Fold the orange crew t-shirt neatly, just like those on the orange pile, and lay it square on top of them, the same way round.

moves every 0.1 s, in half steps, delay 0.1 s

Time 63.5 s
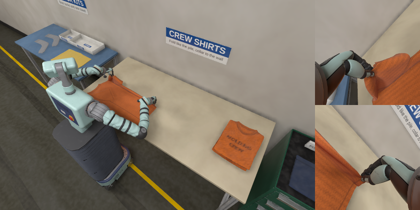C550 R483810514512598518558479579000t512532605i518540605m504540605e463772413 L381790587512598518443521421000t513468606i519457606m505458605e289765562

hold
L498496500
hold
hold
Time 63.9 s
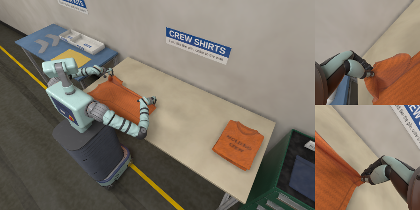C550 R483810513512598518558478579000t512532605i518540605m504540605e463772412 L381789587512598518443521421000t513468606i519457606m505458605e289765562

hold
hold
hold
hold
R490502486505500497500 L477508468503500496500
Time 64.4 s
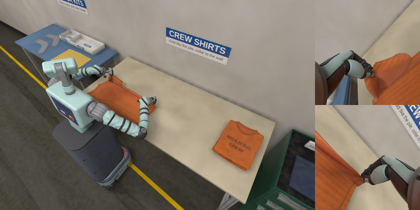C550 R483810513512598518558478579000t512532605i518540605m504540605e463772412 L381789587512598518443521421000t513468606i519457606m505458605e289765562

R482506473507500495500e488504470 L457520439507500495500
R477506468507500495500 L450528432507500495500
R478510470507500495500 L451534434507500495500
R482514475507500495500 L457540439507500497500
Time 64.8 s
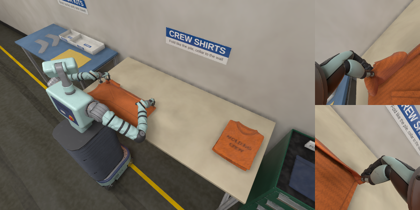C550 R479812508516596522557473578000t512532605i518540605m504540605e460773407 L373795575516596522444527422000t513468606i519457606m505458605e280769557

R483516477507500495500 L462542446507500497500e459520463
R487516480507500495500 L465544452507500495500
R487514482507500495500 L468544455505500495500
R486514484505500497500 L472542461505500497500
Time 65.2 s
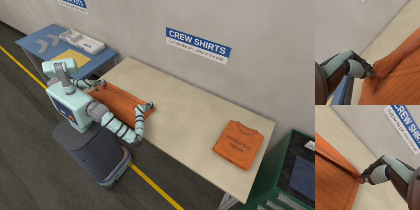C550 R476816504519594527556467576000t512532605i518540605m504540605e455776400 L364805564519594527445533423000t513468606i519457606m505458605e270775548

R488512486505500497500 L477538468505500497500
R492512489505500497500 L482536475505500497500
R493512491505500497500 L485532478505500497500
R495510493505500497500 L489528482505500497500
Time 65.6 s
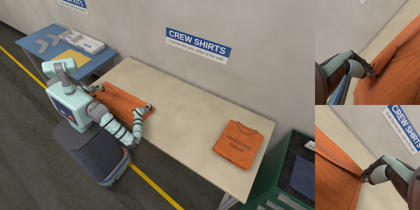C550 R474819501522593530555463575000t512532605i518540605m504540605e451779397 L360813557522593530446537425000t513468606i519457606m505458605e264778540

R495508493505500497500 L490526488505500497500e491502491
R497506495505500497500 L493522491
R496504497 L495516493502500498500
R498502498502500498500 L497512495504500499500
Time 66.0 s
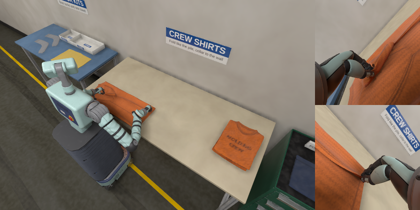C550 R473822500524591533554459574000t512532605i518540605m504540605e447781395 L358819555524592533447540426000t513468606i519457606m505458605e262779537

R498502498502500498500 L498510498
R498500498502500498500
L498500500500500498500
hold
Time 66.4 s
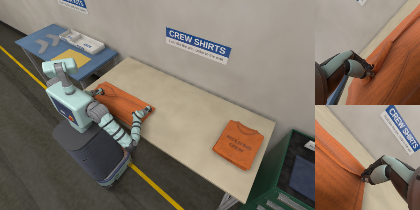C550 R473823500524591535553458573000t512532605i518540605m504540605e446782394 L358821555524591534447542426000t513468606i519457606m505458605e262780536

hold
L498496498
hold
R499496496498500502500 L498498498498500502500
R497498493493500505500 L498498498493500505500
R493500493491500507500 L498498498491500507500
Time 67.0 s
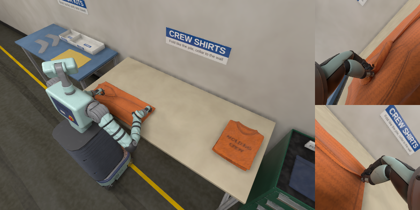C550 R473822500524591534554459574000t512532605i518540605m504540605e446782394 L358822555524591533447541426000t513468606i519457606m505458605e262780536

R493500493489500506500 L496498497489500508500
R495498491491500505500 L496498497491500507500
R497496495495500503500
R496496497
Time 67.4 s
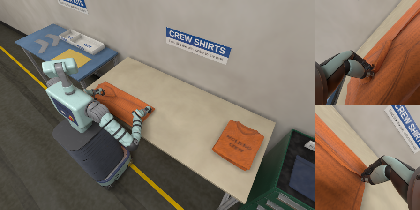C550 R472823498520594527555466576000t512532605i518540605m504540605e449779395 L358822554519595527445533423000t513468606i519457606m505458605e263780537

hold
hold
hold
hold
R500498500495500503500 L498498500495500505500
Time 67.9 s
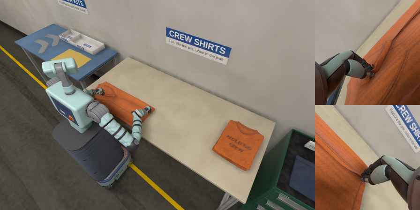C550 R472823498519595526556467576000t512532605i518540605m504540605e449779395 L358822554519595526445532423000t513468606i519457606m505458605e263780537

R500496500489500508500t504527487i498486493m501492495 L498496500489500508500t503472486i497518491m499507495
R500496500486500510500t502509496i499501499m500505499e530478517 L500496500486500510500t501490495i499501499m499495499
R500496500486500510500t501492499i500514501m500513500 L500496500486500510500t500510499i499487500m500487500
R500496500486500510500t502487500i500517501m501519501 L500496500486500510500t500515499i499484499m500483501e511490520
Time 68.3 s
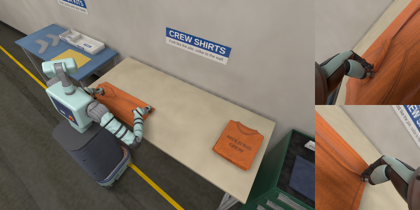C550 R472823498513597519557477579000t511533604i518543605m502543605e453777397 L357822554513597518443522421000t513467605i518455606m503456604e264779539

R498496500486500510500t502484501i500518500m502517500 L498496500486500510500t500518500i499483499m501483501
R498498498486500510500t500491501i500509500m501508500 L498498500486500510500t500510500i500491499m500491500
R498498498486500510500t500497500i500503500 L498498498487500508500t500503500i500498500
R495496495489500508500i500499500 L497498491489500506500
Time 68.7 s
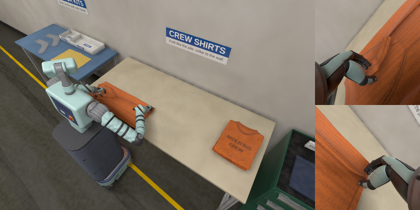C550 R472824498506599508559490580028t513519605i518560605m504560605e458773401 L357822554505600508442510419032t513483604i518438605m503439605e267778543

R492498489491500507500t500501500 L494498485491502507500m500501500
R488498484493500505500 L491500478491502507500
R487498482493500503500 L489500476491500507500
R485498479495500503500 L486498472491498507500
